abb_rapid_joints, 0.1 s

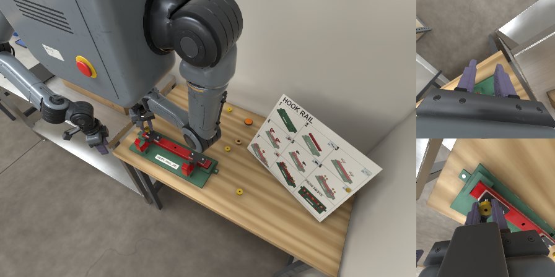R joints 2 0 -73 84 -19 -85 43, 135 129 85, -1 -1 -100, 76 -65 0, 24. L joints -28 54 -82 121 43 -58 1, -45 204 109, 0 0 -100, 71 70 0, 36. Torso joints 715. Base. Camera -300 -445 917, 51 30 -81, 50 -87 -1
T_ROB_R: MoveAbsJ [1.7,-0.4,-73.3,83.6,-19.4,-84.8,42.9], vmax, fine, tool0;
T_ROB_R: g_MoveTo 24.4;
T_ROB_L: MoveAbsJ [-27.6,53.6,-81.9,121.2,42.9,-58.2,1.3], vmax, fine, tool0;
T_ROB_L: g_MoveTo 35.8;
Set_torso [714.9];
Set_base [0.0,0.0,0.0];

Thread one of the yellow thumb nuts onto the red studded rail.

T_ROB_R: MoveAbsJ [2.4,-0.1,-74.4,82.7,-18.8,-83.2,43.3], vmax, fine, tool0;
T_ROB_R: g_MoveTo 0.1;
